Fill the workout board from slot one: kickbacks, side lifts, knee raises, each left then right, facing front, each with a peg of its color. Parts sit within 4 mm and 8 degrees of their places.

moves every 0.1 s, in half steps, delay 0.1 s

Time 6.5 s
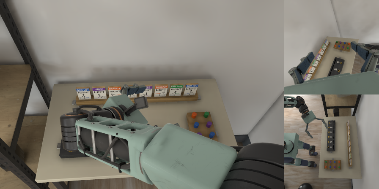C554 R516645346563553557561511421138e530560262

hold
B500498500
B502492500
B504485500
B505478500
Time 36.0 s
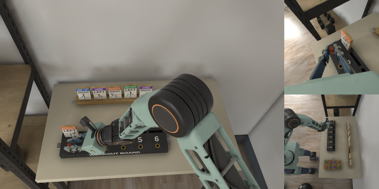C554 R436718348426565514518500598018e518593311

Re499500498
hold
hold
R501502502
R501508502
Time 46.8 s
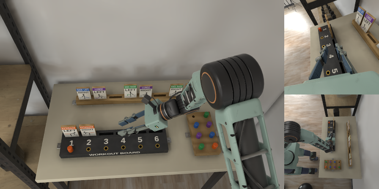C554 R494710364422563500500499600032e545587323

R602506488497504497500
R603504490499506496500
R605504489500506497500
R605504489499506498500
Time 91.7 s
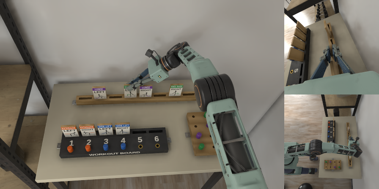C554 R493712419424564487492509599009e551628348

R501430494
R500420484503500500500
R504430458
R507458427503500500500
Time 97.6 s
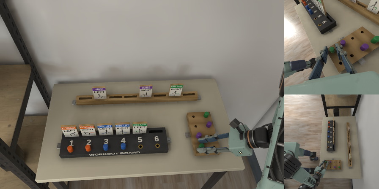C554 R568723354431570518527501596032e585592330

R499500498500500500468
hold
hold
hold
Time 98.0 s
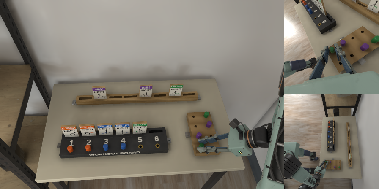C554 R568723353431570518526501596019e585592330

hold
hold
hold
hold
R500480500
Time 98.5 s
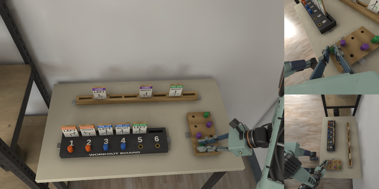C554 R568723353431570518526501596018e585592330

R498458501
R490438500
R476434499
R445452499
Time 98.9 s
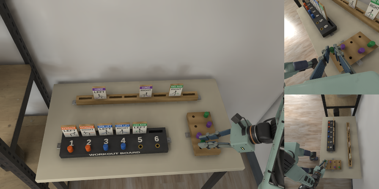C554 R565711354431570518527501596018e581582321

R418480501
R403500502
R402508501
R402512501e454498501
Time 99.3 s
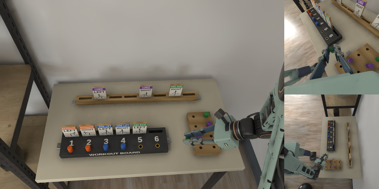C554 R545709354431570518526501596018e572578317

R405512501
R403512499
R403510499
R403512499
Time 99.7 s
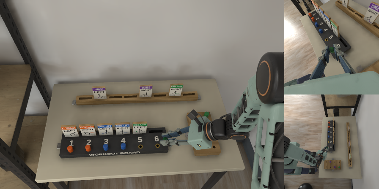C554 R524712354431570518526501596018e562578318

R406516500
R422522500
R443524500
R472514500
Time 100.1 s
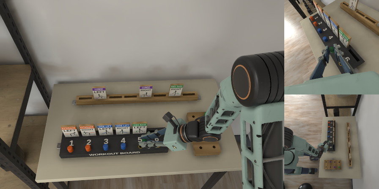C554 R507717354431570518527501596018e554582320

hold
hold
hold
R503504500
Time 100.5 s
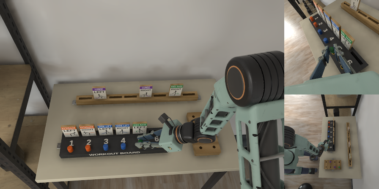C554 R506717354431570519527501596018e553582320

R503508500
R500516500
R500522500
R500522500e484518516
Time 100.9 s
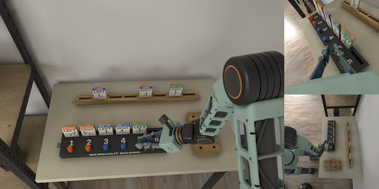C554 R506720354431570518527501596018e552585323

R500518500e482516512
R500512500502500499500
hold
hold
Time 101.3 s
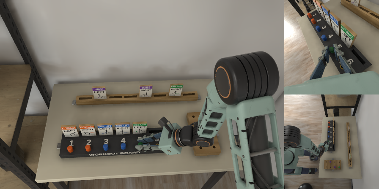C554 R506723354431570519527500596018e550587325

hold
R500500500500500500513
hold
hold
hold
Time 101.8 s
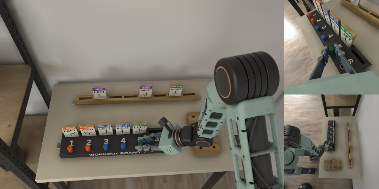C554 R506723354431570519527500596032e550587325

hold
hold
R531476493
R562454493
R566452526500496503500
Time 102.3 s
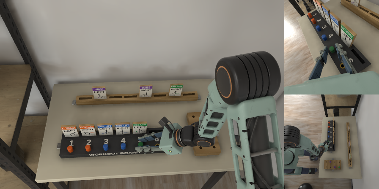C554 R510720353431570519527500596032e554583322

R555464566500490503500
R548474593500486503500
R543476596500484503500
R542478595501484502500
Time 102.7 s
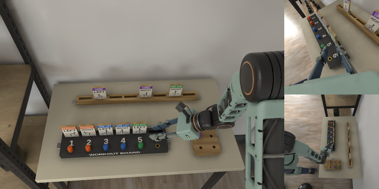C554 R522712367429569513519501598032e561584324

R542478598503484503500
R541478596501486504500e510544541
R540478599501486504500
R539478597503486503500
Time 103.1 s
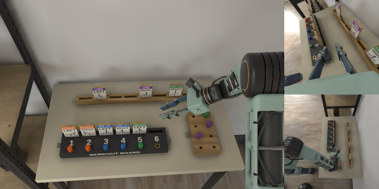C554 R532707389426567504506501600032e564594333

R540478599503488503500
R540478599503488503500
R540480599503486503500
R536492584503490503500
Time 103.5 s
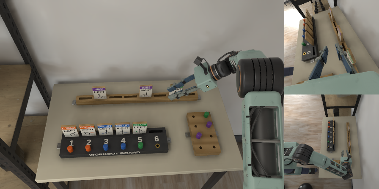C554 R540702410425566495495501600032e571611344

R526502566
R512504537
R501500514
hold
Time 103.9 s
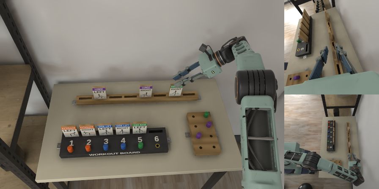C554 R545703421425565493491501600032e575622348

hold
R501522502500500500500
R501542502500500500490
R501548502
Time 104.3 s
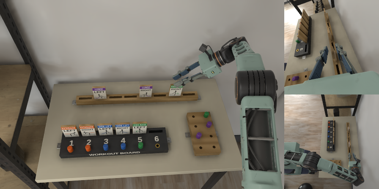C554 R545706421425565493492501600032e576625349

R500536500
R500520500
R500506500
hold
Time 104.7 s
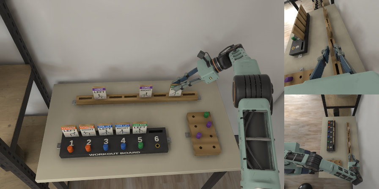C554 R545712421424565493492500600022e576628350

R500498500500500500478
hold
hold
hold
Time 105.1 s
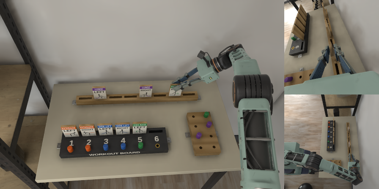C554 R545712421424565493492500600010e576628350

hold
hold
hold
hold
R500482500
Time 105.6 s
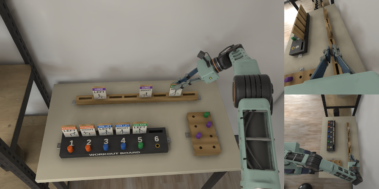C554 R545712421424565493492501600009e576628350

R500460500
R499438496
R497430487
R489446462
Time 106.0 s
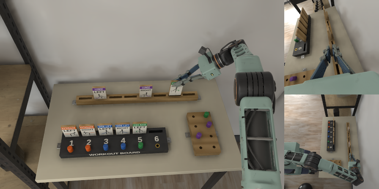C554 R545702421424565494492500600009e575619347

R478474435
R458496424
R442508426
R433514428
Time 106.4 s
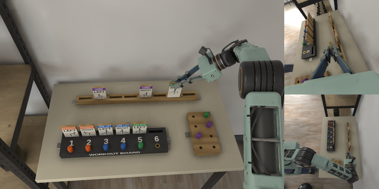C554 R539697407424565495493500600009e568602339

R434514430
R440512428
R448510421
R466510414
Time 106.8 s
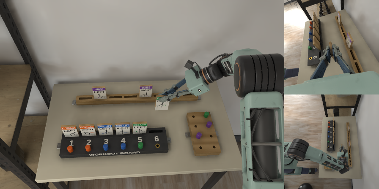C554 R525700391424565494492500600009e562592332

R484510412
R497516427
R502522446497498500500
R503516472
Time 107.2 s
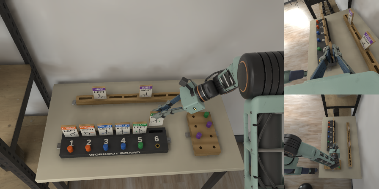C554 R521703374424565494492500600009e561587327

hold
hold
hold
hold
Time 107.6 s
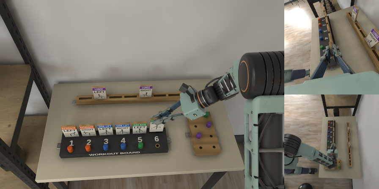C554 R522705372424565493492501600009e561587327

R500504500
R500508500503500500500
R501518502
R501526502
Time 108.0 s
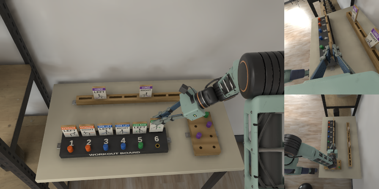C554 R522707372424565494492500600009e562588328

R500528500
R500524500
R500514500
hold
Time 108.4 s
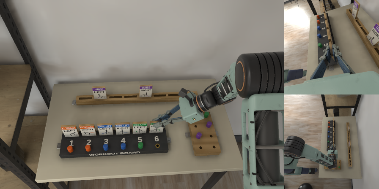C554 R522712372424565494492500600009e562591331

hold
R500500500500500500523
hold
hold
hold
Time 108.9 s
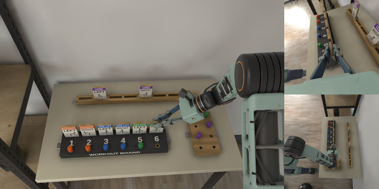C554 R522712372424565494492500600025e562591331

hold
hold
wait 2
R520472502
R542446504500502500500e510468474
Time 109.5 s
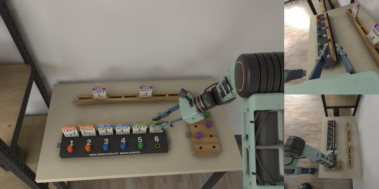C554 R523710372424565494492500600032e563590330

R567446512500506500500e518472475
R579466520499510498500
R587490530499514498500
R589508533500518497500
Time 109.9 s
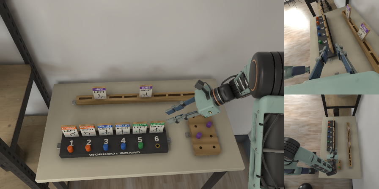C554 R540702376425566500500500600032e568586327

R585520534500518497500
R586526535500520497500
R587528537497520497500
R586528535499518496500
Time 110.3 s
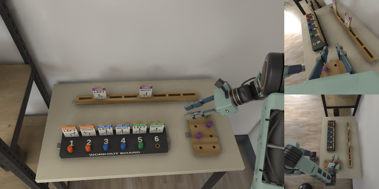C554 R559707384427567510514501599032e577592331

R583530535500518497500
R582532533500518497500
R566534526500514497500
R545532520
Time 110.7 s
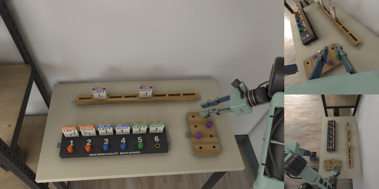C554 R576714391429569518526501597032e585599335

R522520511e506522513
hold
hold
R500498500
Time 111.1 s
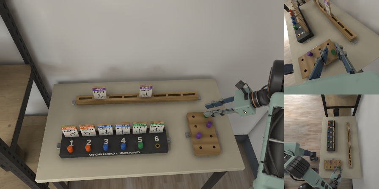C554 R579716392430569519526500597032e586602337

hold
hold
R500516500
R503532500
R503534500498502501500
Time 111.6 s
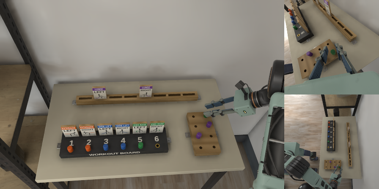C554 R579718392430569519526500597032e586604338

R500526500
R498514501
hold
hold
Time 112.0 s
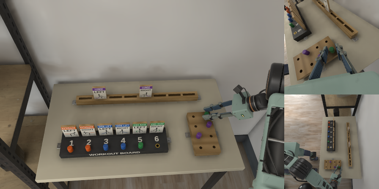C554 R579723392430569519527501596032e587607340

R499500498499500498468
hold
R500500500
hold
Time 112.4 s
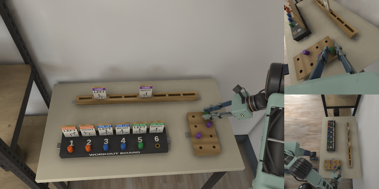C554 R579723392430569519527501596019e587607340

hold
hold
hold
hold
R500478500
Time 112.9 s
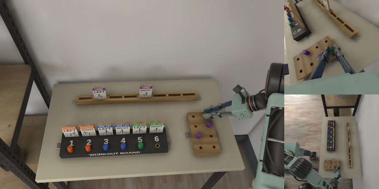C554 R579723392430569519527501596018e587607340

R499452498
R493428495
R483420488
R456440469
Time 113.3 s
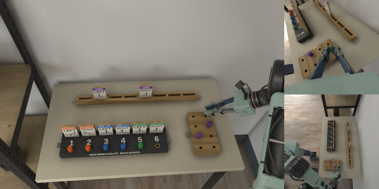C554 R578712391430569519527501596018e584596334

R428470453
R414496446
R413512442
R412518441
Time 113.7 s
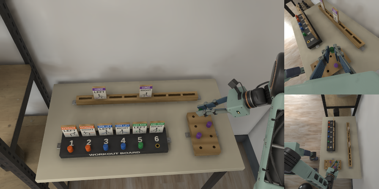C554 R562706381430569519528501596018e576586327

R410518442e462478482
R413518442e460482483
R412518441
R411520439
